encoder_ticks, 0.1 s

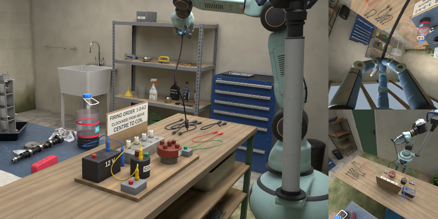R joints -8 2 78 -55 74 -3, 516 -130 1457, 42 -73 -53, 90 39 18, 0, tips 0 -12 148, 4 2 149, -5 2 149. Torso joints 311. Base. Camera -249 1279 1491, 50 -83 -24, -85 -52 3
1957,2071,2941,1417,2890,2010,0,0,-12,148,4,2,149,-5,2,149,311,0,0,2048

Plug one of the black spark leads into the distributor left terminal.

1905,2050,2983,1388,2906,1917,61,0,26,118,-39,-22,96,39,-22,95,311,0,0,2048
